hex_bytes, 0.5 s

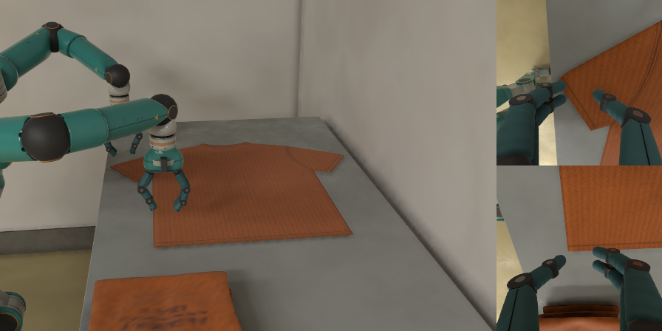R -194 659 1366, -1 100 0, 99 1 15, 39, tips 0 -29 145, 12 28 146, -12 28 146. L -386 705 1848, 0 100 0, 99 0 15, 40, tips 0 29 146, 12 -28 147, -12 -28 147. Base. Camera 763, 0 38 93, 100 -1 0

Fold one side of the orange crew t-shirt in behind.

7F682DB1E800800800AEF8008008008008008008008008008057F0946800800800AEB800800800800800800800800800800800800
